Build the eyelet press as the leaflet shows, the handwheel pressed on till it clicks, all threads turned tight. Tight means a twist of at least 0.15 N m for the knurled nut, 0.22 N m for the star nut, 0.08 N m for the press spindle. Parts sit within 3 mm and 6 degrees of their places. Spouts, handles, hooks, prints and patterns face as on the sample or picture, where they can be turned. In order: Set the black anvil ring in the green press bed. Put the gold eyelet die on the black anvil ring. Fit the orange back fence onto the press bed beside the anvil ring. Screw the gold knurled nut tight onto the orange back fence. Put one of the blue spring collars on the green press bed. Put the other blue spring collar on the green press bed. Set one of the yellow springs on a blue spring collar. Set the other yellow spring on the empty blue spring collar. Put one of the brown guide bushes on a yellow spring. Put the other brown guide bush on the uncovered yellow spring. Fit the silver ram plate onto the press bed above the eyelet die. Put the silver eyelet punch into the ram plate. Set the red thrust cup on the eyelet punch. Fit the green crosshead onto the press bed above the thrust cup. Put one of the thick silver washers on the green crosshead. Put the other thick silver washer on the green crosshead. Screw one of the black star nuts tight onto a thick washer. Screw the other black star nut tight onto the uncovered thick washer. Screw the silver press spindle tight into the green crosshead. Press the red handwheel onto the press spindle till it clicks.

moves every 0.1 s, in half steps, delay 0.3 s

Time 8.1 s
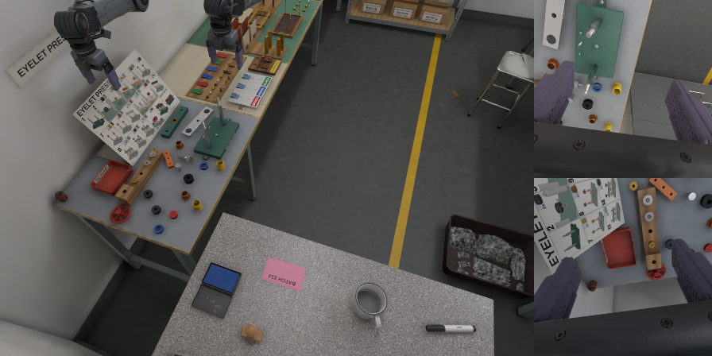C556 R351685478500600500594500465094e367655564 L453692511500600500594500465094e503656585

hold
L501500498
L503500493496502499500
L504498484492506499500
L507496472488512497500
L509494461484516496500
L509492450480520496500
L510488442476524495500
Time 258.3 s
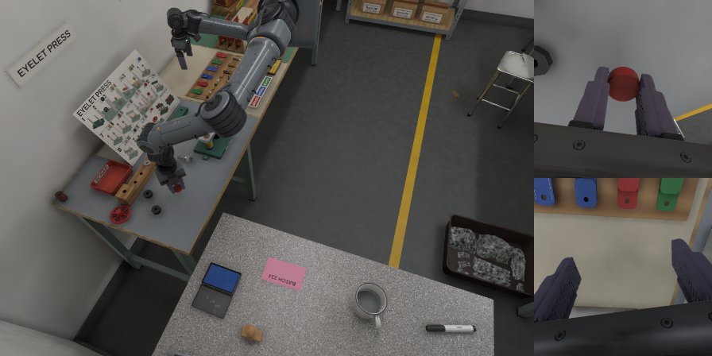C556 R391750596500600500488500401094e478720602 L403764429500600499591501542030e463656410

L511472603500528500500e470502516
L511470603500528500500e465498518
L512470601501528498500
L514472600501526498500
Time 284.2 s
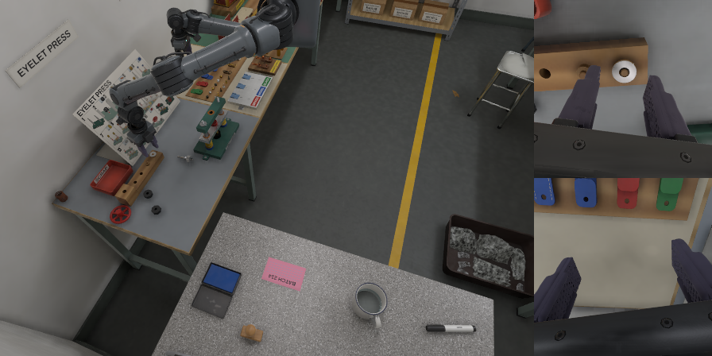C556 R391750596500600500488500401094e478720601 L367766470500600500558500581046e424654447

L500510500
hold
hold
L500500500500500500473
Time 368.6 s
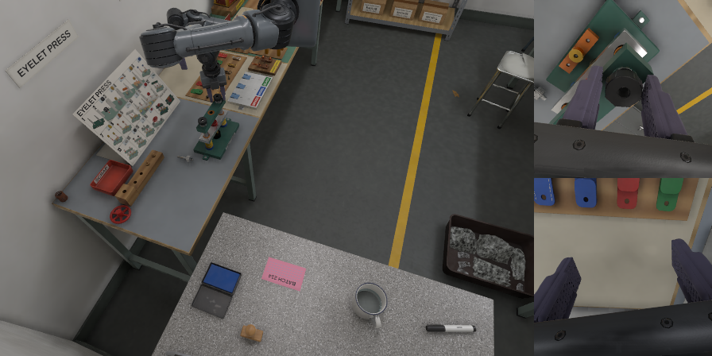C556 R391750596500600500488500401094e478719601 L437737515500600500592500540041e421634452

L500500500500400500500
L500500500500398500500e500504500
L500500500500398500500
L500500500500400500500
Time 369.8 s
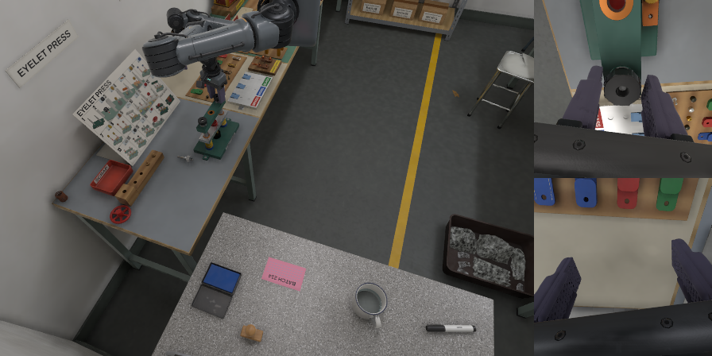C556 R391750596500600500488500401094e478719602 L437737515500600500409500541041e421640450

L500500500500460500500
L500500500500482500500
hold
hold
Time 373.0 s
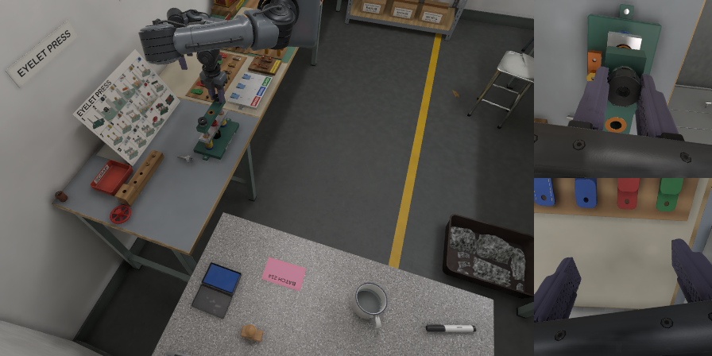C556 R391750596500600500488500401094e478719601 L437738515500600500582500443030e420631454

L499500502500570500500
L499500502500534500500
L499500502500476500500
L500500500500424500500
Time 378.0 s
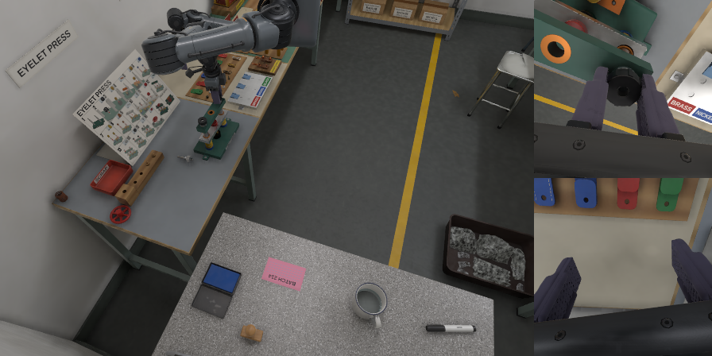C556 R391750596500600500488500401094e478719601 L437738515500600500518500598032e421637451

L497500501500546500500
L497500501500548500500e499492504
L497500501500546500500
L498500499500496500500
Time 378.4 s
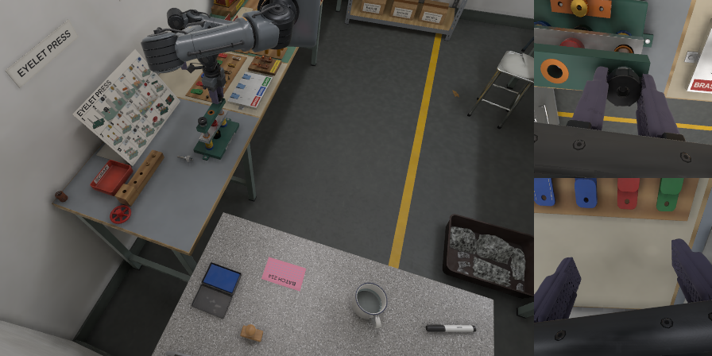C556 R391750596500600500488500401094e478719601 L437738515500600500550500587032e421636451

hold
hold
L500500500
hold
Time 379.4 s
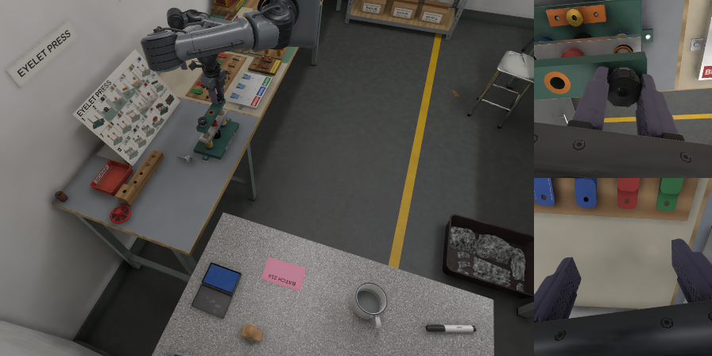C556 R391750596500600500488500401094e478719601 L437738515501600500559500580031e421636452

L500500500500508500512
hold
hold
hold
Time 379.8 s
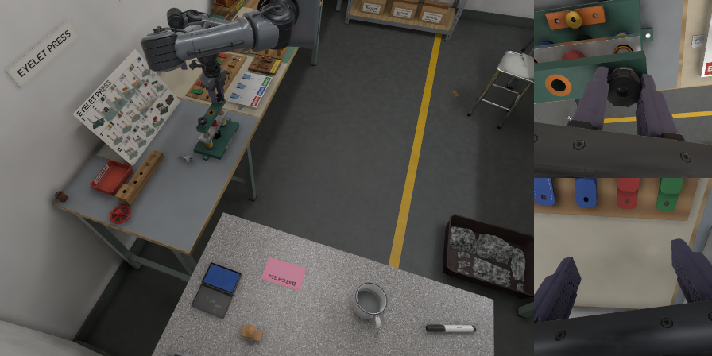C556 R391750596500600500488500401094e478719601 L437738515501600500562500578031e421636452

hold
hold
hold
L500500500500500500500
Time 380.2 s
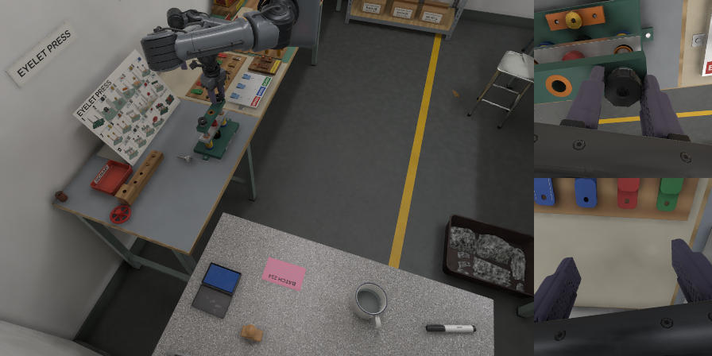C556 R391750596500600500488500401094e478719601 L437738515501600500564500577043e421636452

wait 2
L500480500
L500462500500498500500
L501456498498488499500
L501458498497478497500
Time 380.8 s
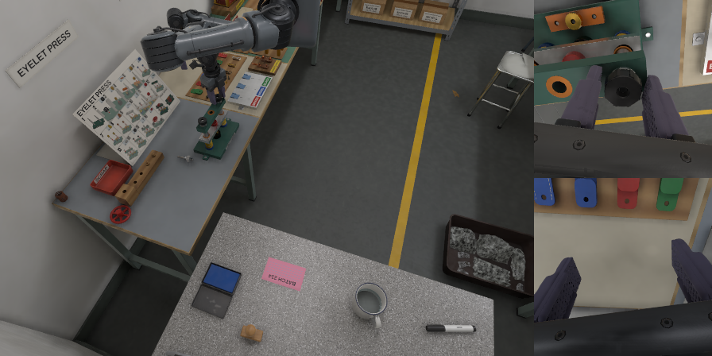C556 R391750596500600500488500401094e478719601 L437737515501600500564500577043e421635451

L500468500498470495500
L500482500496466494500
L502488501496464494500
L502488501498464493500e505490498
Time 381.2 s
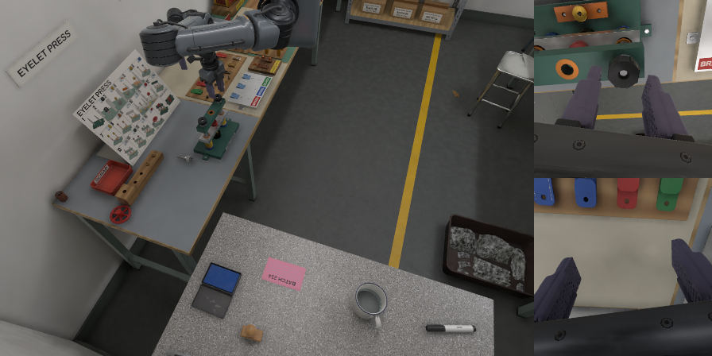C556 R391750596500600500488500401094e478719601 L437728515502600499555500584043e422629450

L503488499498466493500
L503488499498466493500
L502486501498466493500
L501486503498466493500
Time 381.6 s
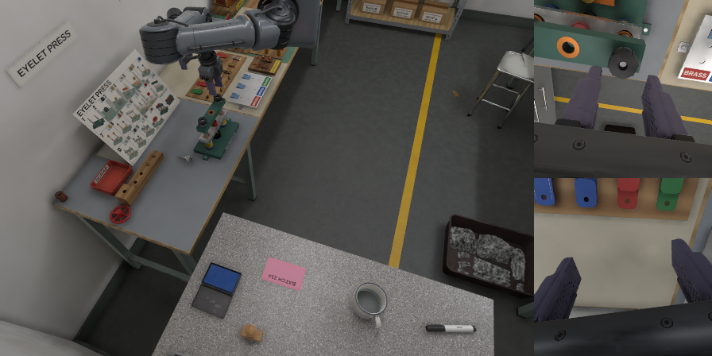C556 R391750596500600500488500401094e478720601 L438725515508600498530500595043e423628449

L501488503498464493500
L502488501500464494500
L502488501500466494500
L502486501500466494500
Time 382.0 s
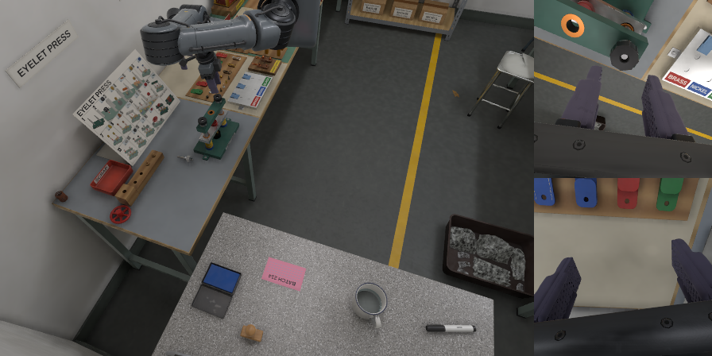C556 R391750596500600500488500401094e478720601 L438722515513599500504500600043e424628447

L501486503502466494500
L501488503502466494500
L501488503503464493500e515498478
L501486503503464493500
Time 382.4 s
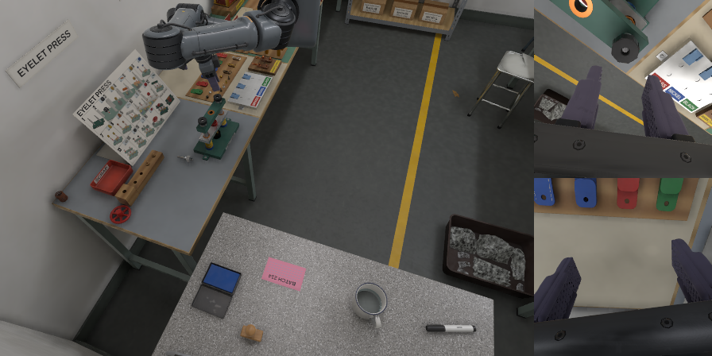C556 R391750596500600500488500401094e478720601 L438719515517598504477500597043e427628442

L499486502502466494500
L501488503504466495500
L501488503504466495500
L499488502505466493500
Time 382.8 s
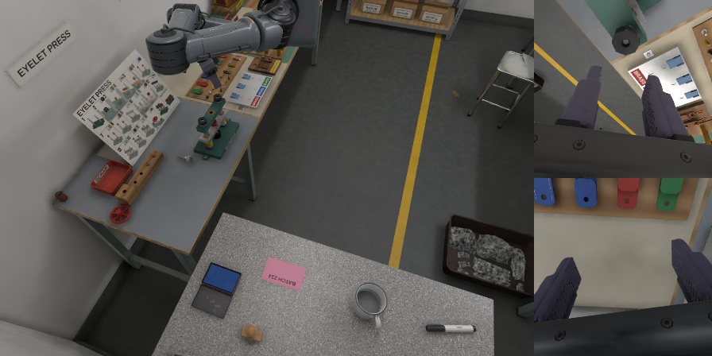C556 R391750596500600500488500401094e478719601 L439716516520597511451500587043e430628437

L499488504504470495500
L499490502503474497500
L499494502503482497500
L499496502501488498500
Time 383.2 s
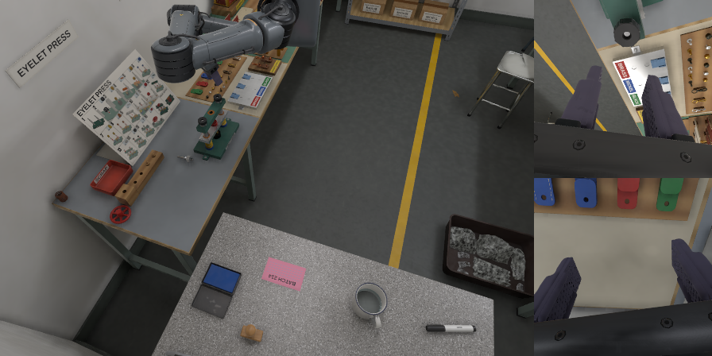C556 R391750596500600500488500401094e478719601 L438713516520596520430500572043e435630431

L500498500500494500500
L500498500
hold
hold
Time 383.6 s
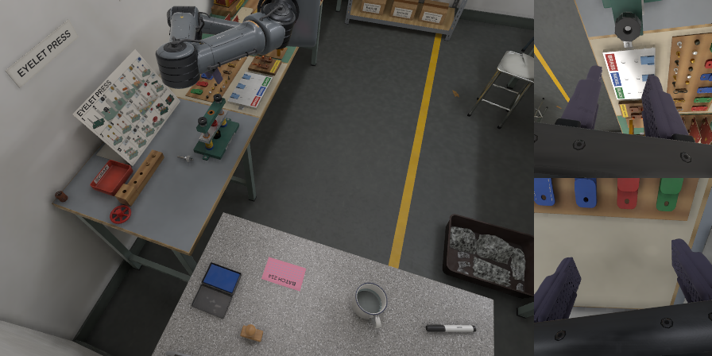C556 R391750596500600500488500401094e478719601 L438712517519595524422500562043e437630429

B499500501
B496501511
B489503528
B481505544
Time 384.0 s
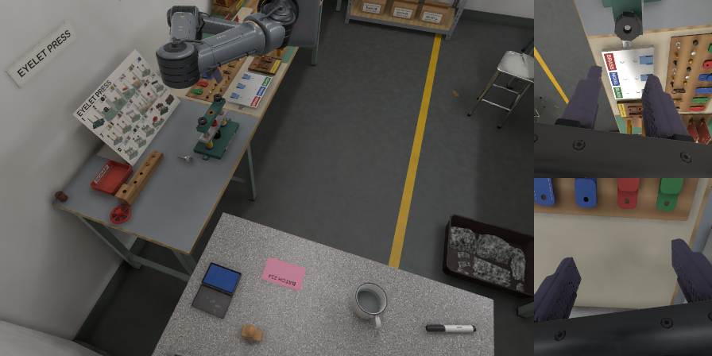C556 R391750596500600500488500401094e478719601 L439712517519595524422500562043e437630429

B476506554
B475506557
B478505552
B484504539
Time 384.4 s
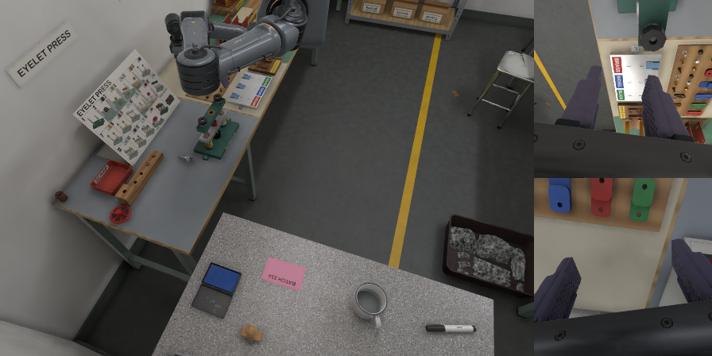C556 R393750578500600500500500400094e479719594 L450712505516595526415500552043e459630418

B491502521
hold
hold
hold
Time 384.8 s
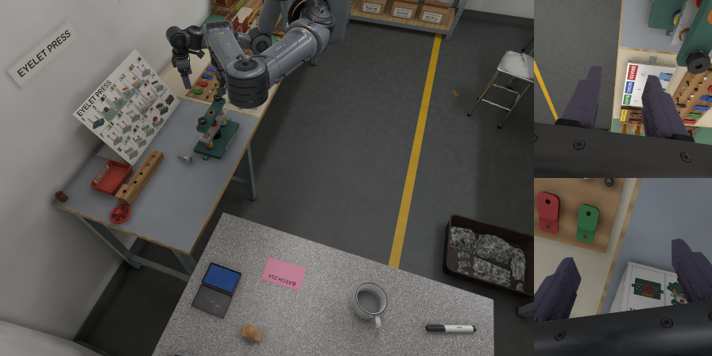C556 R398750560500600500513500401094e480719587 L463712495512595528409500541043e482630409

hold
hold
hold
L500496500
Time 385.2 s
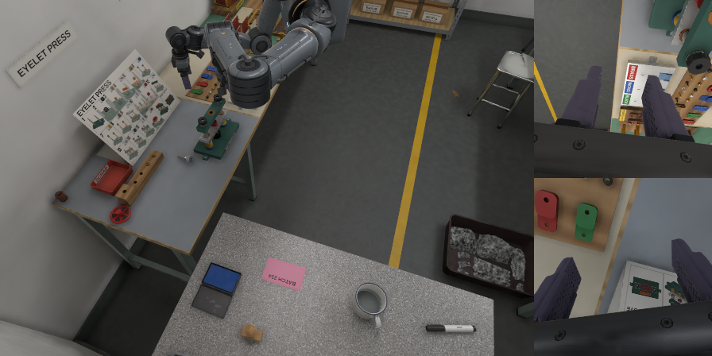C556 R397750561500600500512500401094e480719587 L462712495512595528409500542043e482630409

L500480500
L496464499500496500500
L485456494503488499500
L472460489505478498500
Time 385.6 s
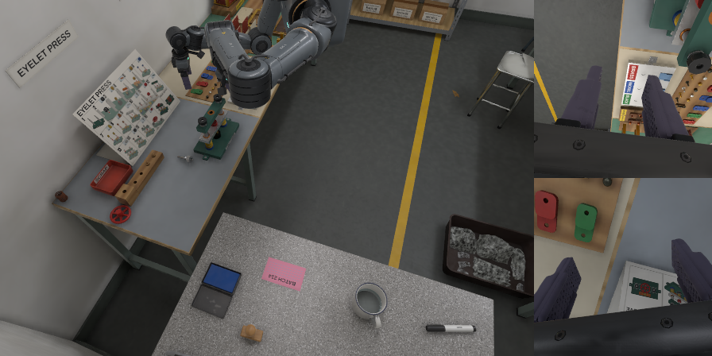C556 R397750561500600500512500401094e480719587 L462710495512595528409500542043e482630409

L463484485505472498500
L459508484505468498500
L457520483507464498500
L456524480507464498503
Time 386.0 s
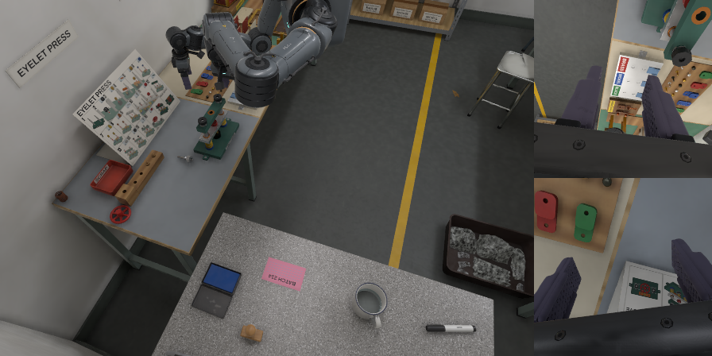C556 R397750561500600500512500401094e480719587 L457703493509594532404500528043e487628407

L456526480506464500500
L455526482506464500500e517514490
L454526482506464500500
L454524480506464502500
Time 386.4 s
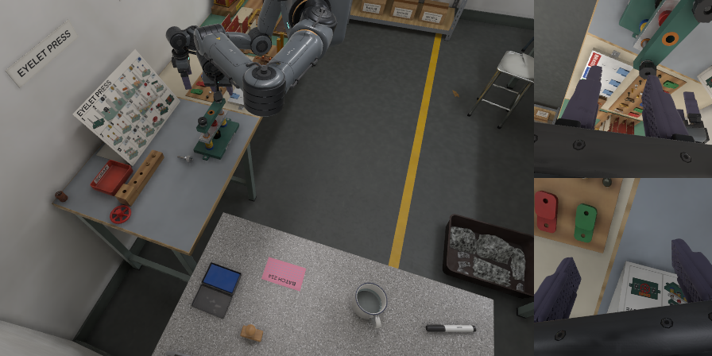C556 R397750561500600500512500401094e480719587 L447708489500593538400500500046e491633404

L456526480506464502500
L454526480507464503500
L454524480507464505500
L454524480505466504500
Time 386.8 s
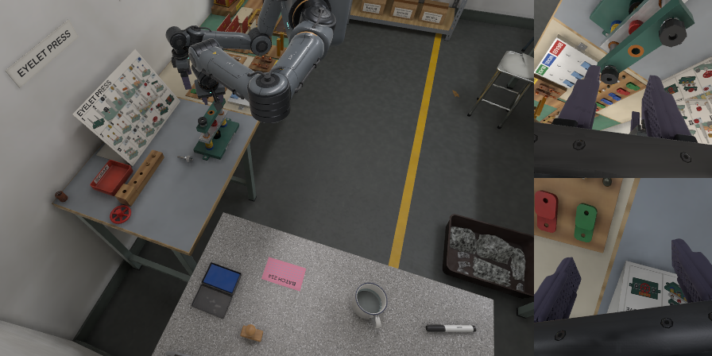C556 R397750561500600500512500401094e480719587 L437713485489591541404500473046e494637402

L452526479505466504500
L452526479507464505500
L455524478507464505500
L456524476505464504500e497510501
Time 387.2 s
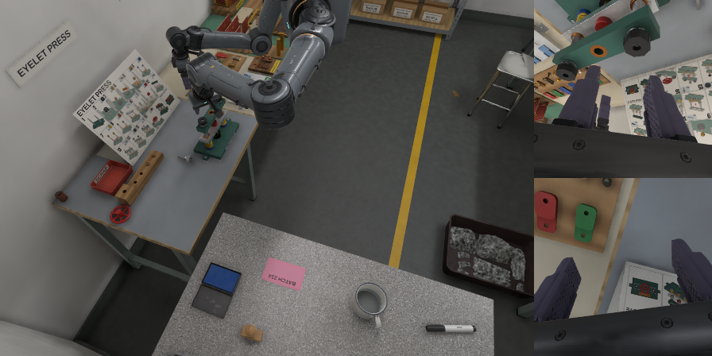C556 R397750561500600500512500401094e480719587 L427719480475588540414500448046e495641401

L456524476505464504500e495506502
L455522478504466506500
L462526481502470505500
L469532486502476505500
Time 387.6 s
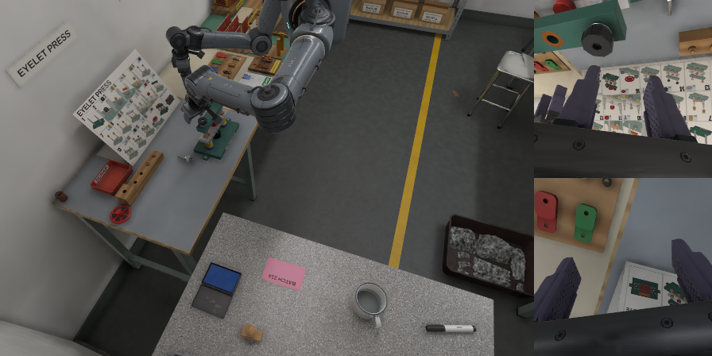C556 R397750561500600500512500401094e480719587 L417725475462586535432500427046e495643402

L475556488503480503500
L477582487501482503500
L478598489501482503500e474542518
L480600490500484504500e476544518
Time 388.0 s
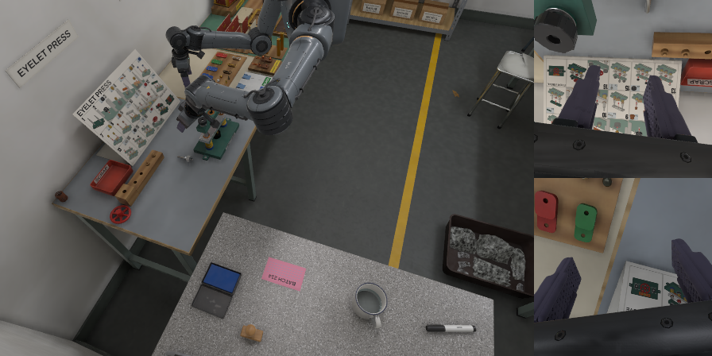C556 R397750561500600500512500401094e480719587 L409733471453583529448500415046e493648403

L486592492500488504500e477542519
L491578494501492503500
L493556497
L497536497500498500500
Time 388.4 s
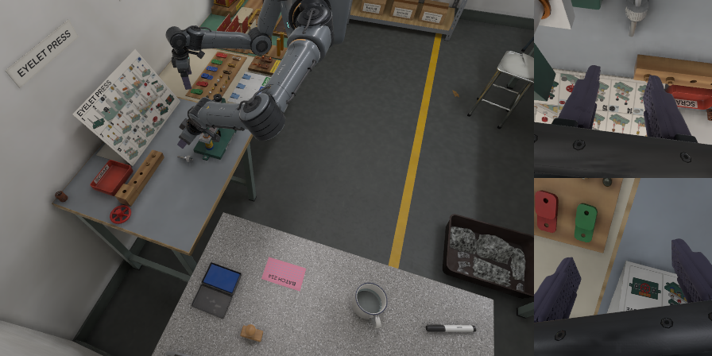C556 R397750561500600500512500401094e480719587 L405754469448582523459500409046e487657407

L498518499500498500500
hold
hold
hold
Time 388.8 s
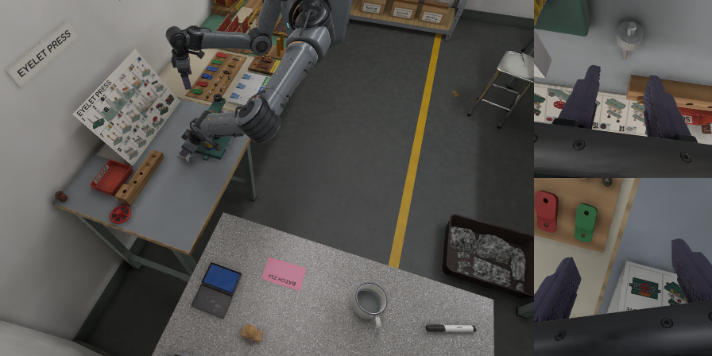C556 R397750561500600500512500401094e480719587 L404763468447582522461500408046e485662409

L501516498500498500500
L501536498500496500500
L500552500
L499558502
L500550500e489524517
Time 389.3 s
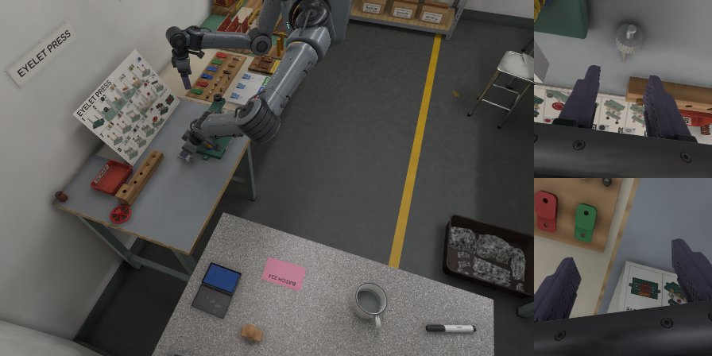C556 R397750561500600500512500401094e480719587 L404766468447582522462500408046e484664410

L502534501e490514513
L500514500
L501504498
hold
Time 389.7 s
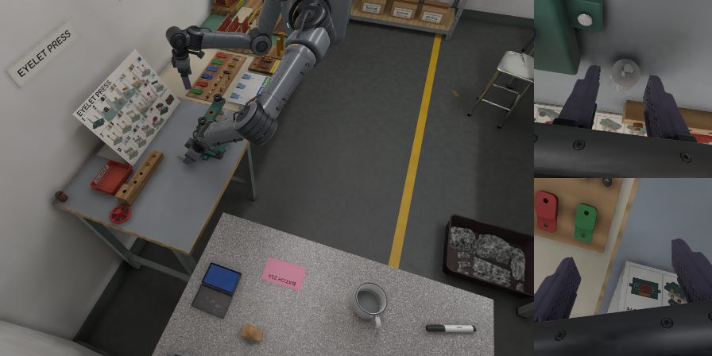C556 R397750561500600500512500401094e480719587 L404777468447582522462500407046e482670414

L501500498500500500473
L500500500
hold
hold
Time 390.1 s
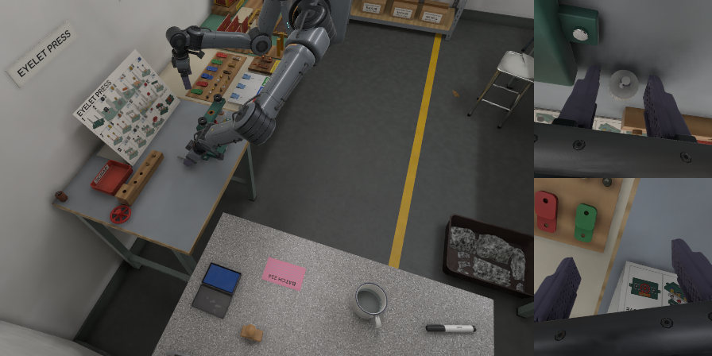C556 R397750561500600500512500401094e480719587 L404778468447582522462500407046e482670414

hold
hold
hold
hold
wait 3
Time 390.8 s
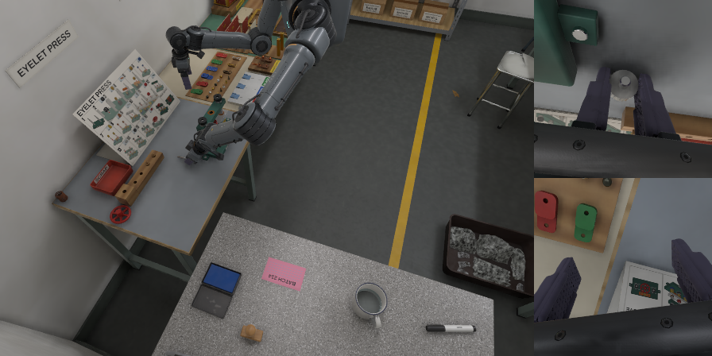C556 R397750561500600500512500401094e480719587 L404778468447582522462500407026e482670414

L500500500500500500490
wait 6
L500480500
L500458500
L500428500498502499500
L500406504499506497500e513444473
L506398507498516493500
L511398511496522490500
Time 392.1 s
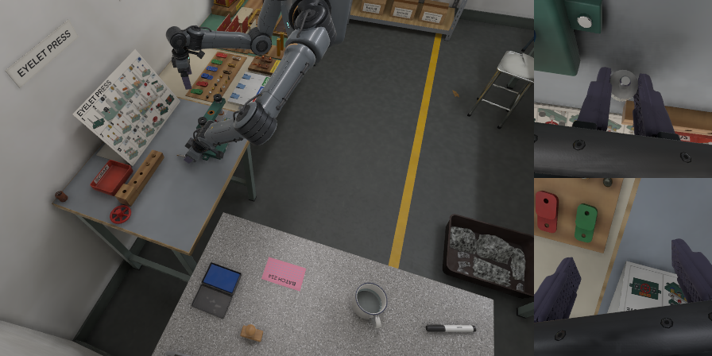C556 R397750561500600500512500401094e480719587 L404772468447582521462500407026e484665411

L514402514492528488500
L514410514493532486500
L514426514491534486500e483448504
L516442515490534487500
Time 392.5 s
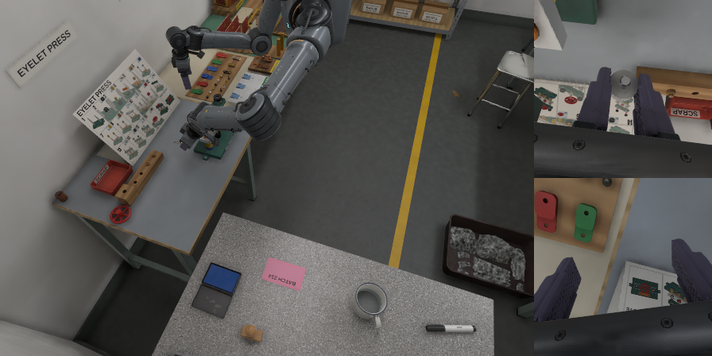C556 R397750561500600500512500401094e480719587 L406750470455585525451500413026e486653407

L516458515490532487500
L516468513487532489500
L515472512487534490500
L513474511487534490500
